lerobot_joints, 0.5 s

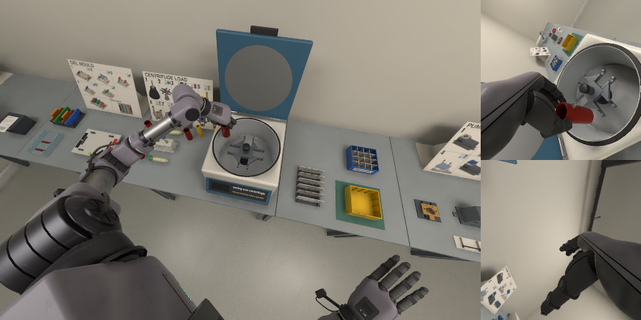R joints -34 17 140 92 20 -115, 414 -301 393, 87 -42 -24, 41 37 83, 96, tips 15 -12 123, 26 105 124, 5 106 125, -16 106 122, -40 102 103. L joints 3 50 114 64 -67 -48, 499 407 322, 32 18 -93, -51 86 0, 30, tips 15 -22 124, 22 -67 126, 5 -67 125, -12 -43 55, -28 -40 51. Torso joints 618. Base. Camera 205 42 930, 32 29 -90, 68 -73 0
{"right_j1.pos": -34.4, "right_j2.pos": 17.3, "right_j3.pos": 140.4, "right_j4.pos": 91.6, "right_j5.pos": 20.0, "right_j6.pos": -114.5, "right_grip.pos": 100, "right_thumb_x.pos": 15.0, "right_thumb_y.pos": -12.1, "right_thumb_z.pos": 123.1, "right_index_x.pos": 25.9, "right_index_y.pos": 105.4, "right_index_z.pos": 124.4, "right_middle_x.pos": 5.0, "right_middle_y.pos": 106.4, "right_middle_z.pos": 125.3, "right_ring_x.pos": -16.1, "right_ring_y.pos": 106.2, "right_ring_z.pos": 121.7, "right_little_x.pos": -39.7, "right_little_y.pos": 102.0, "right_little_z.pos": 103.2, "left_j1.pos": 2.9, "left_j2.pos": 49.9, "left_j3.pos": 114.0, "left_j4.pos": 64.0, "left_j5.pos": -67.0, "left_j6.pos": -48.4, "left_grip.pos": 32, "left_thumb_x.pos": 15.1, "left_thumb_y.pos": -21.9, "left_thumb_z.pos": 124.4, "left_index_x.pos": 22.3, "left_index_y.pos": -67.5, "left_index_z.pos": 125.7, "left_middle_x.pos": 5.0, "left_middle_y.pos": -66.9, "left_middle_z.pos": 125.2, "left_ring_x.pos": -11.8, "left_ring_y.pos": -42.9, "left_ring_z.pos": 55.4, "left_little_x.pos": -27.8, "left_little_y.pos": -40.4, "left_little_z.pos": 50.5, "t1.pos": 618.4, "forward.pos": 0.0, "left.pos": 0.0, "turn_left.pos": 0.0}

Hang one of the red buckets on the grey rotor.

{"right_j1.pos": -34.4, "right_j2.pos": 17.2, "right_j3.pos": 140.4, "right_j4.pos": 91.6, "right_j5.pos": 19.9, "right_j6.pos": -114.6, "right_grip.pos": 100, "right_thumb_x.pos": 15.0, "right_thumb_y.pos": -12.0, "right_thumb_z.pos": 123.1, "right_index_x.pos": 25.9, "right_index_y.pos": 105.4, "right_index_z.pos": 124.4, "right_middle_x.pos": 5.0, "right_middle_y.pos": 106.3, "right_middle_z.pos": 125.3, "right_ring_x.pos": -16.1, "right_ring_y.pos": 106.2, "right_ring_z.pos": 121.8, "right_little_x.pos": -39.7, "right_little_y.pos": 102.0, "right_little_z.pos": 103.2, "left_j1.pos": 2.0, "left_j2.pos": 36.4, "left_j3.pos": 109.7, "left_j4.pos": 53.7, "left_j5.pos": -67.9, "left_j6.pos": -55.6, "left_grip.pos": 16, "left_thumb_x.pos": 20.8, "left_thumb_y.pos": -63.0, "left_thumb_z.pos": 108.3, "left_index_x.pos": 20.3, "left_index_y.pos": -42.7, "left_index_z.pos": 116.0, "left_middle_x.pos": 5.0, "left_middle_y.pos": -49.7, "left_middle_z.pos": 117.7, "left_ring_x.pos": -11.7, "left_ring_y.pos": -42.9, "left_ring_z.pos": 55.4, "left_little_x.pos": -27.6, "left_little_y.pos": -40.5, "left_little_z.pos": 50.5, "t1.pos": 618.4, "forward.pos": 0.1, "left.pos": -0.1, "turn_left.pos": 0.0}
